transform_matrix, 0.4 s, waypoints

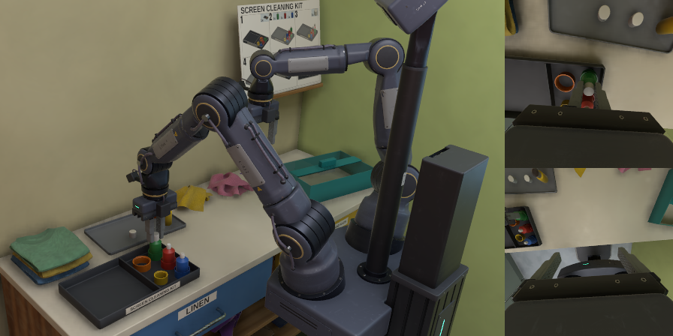R 376 27 292, 0 0 -100, 0 -100 0, 110. L 457 314 73, 0 1 -100, 1 -100 -1, 21. Base. Camera -549 1070 854, 61 -68 -41, -72 -69 7
right matrix: 1.000 0.000 -0.002 0.376 0.000 -1.000 -0.001 0.027 -0.002 0.001 -1.000 0.292; gripper: 0.110
left matrix: 1.000 0.009 0.000 0.457 0.009 -1.000 0.006 0.314 0.000 -0.006 -1.000 0.073; gripper: 0.021
base: 0.000 0.000 0.000

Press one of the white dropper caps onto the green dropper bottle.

right matrix: 1.000 0.000 -0.001 0.377 0.000 -1.000 0.000 0.028 -0.001 0.000 -1.000 0.292
left matrix: 1.000 0.001 -0.001 0.457 0.001 -1.000 -0.001 0.314 -0.001 0.001 -1.000 0.077; gripper: 0.000
